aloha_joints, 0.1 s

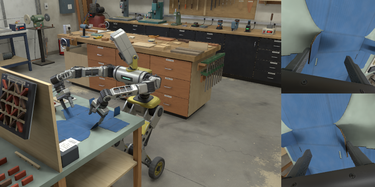R joints 97 26 -88 53 -61 84 -154, 586 -120 880, -1 51 -86, 2 -86 -51, 80. L joints 106 28 -108 57 -45 76 -156, 582 130 877, 1 -50 -86, 1 -86 50, 80. Torso joints 235. Base. Camera 1608 1257 1650, -74 -56 -37, -60 80 1
[1.844, 0.488, -1.882, 0.989, -0.794, 1.324, -2.729, 0.73, 1.688, 0.459, -1.540, 0.920, -1.058, 1.464, -2.694, 0.73, 0.235, 0.000, 0.000, 0.000]

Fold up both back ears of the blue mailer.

[1.840, 0.441, -1.860, 0.986, -0.790, 1.299, -2.687, 0.51, 1.688, 0.415, -1.527, 0.928, -1.056, 1.433, -2.649, 0.51, 0.235, 0.000, 0.000, 0.000]
